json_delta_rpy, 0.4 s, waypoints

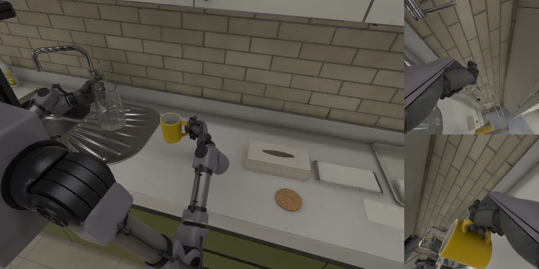R 534 -178 203, 9 99 6, 100 -9 -4, 0, tips 33 83 83, 20 29 90, 5 25 82, -11 37 56, -27 36 55. L 578 219 244, 7 -96 28, -100 -6 5, 0, tips 48 -86 84, 22 -45 72, 5 -45 61, -12 -44 56, -28 -42 55. Base. Camera -109 -503 749, 72 27 -64, 37 -93 3

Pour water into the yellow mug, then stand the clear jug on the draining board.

{"right": {"position": {"x": 1.7, "y": -0.4, "z": 1.7}, "rotation": {"roll": 0.2, "pitch": 0.1, "yaw": 0.0}, "thumb": {"thumb_x": -3.6, "thumb_y": -5.4, "thumb_z": 6.7}, "index": {"index_x": 0.1, "index_y": -1.4, "index_z": -7.2}, "middle": {"middle_x": 0.0, "middle_y": 0.8, "middle_z": -6.0}, "ring": {"ring_x": -0.1, "ring_y": -1.8, "ring_z": 3.9}, "little": {"little_x": -0.3, "little_y": 0.0, "little_z": -0.1}}, "left": {"position": {"x": 1.7, "y": -0.4, "z": 2.9}, "rotation": {"roll": -0.5, "pitch": 0.1, "yaw": 0.0}, "thumb": {"thumb_x": -3.6, "thumb_y": -2.1, "thumb_z": -1.9}, "index": {"index_x": 0.0, "index_y": -1.0, "index_z": -5.6}, "middle": {"middle_x": 0.0, "middle_y": -2.3, "middle_z": -3.6}, "ring": {"ring_x": -0.1, "ring_y": -0.9, "ring_z": -2.1}, "little": {"little_x": -0.2, "little_y": -0.8, "little_z": -0.2}}, "base": {"forward": 0.3, "left": -1.6, "turn_left": 2.8}}
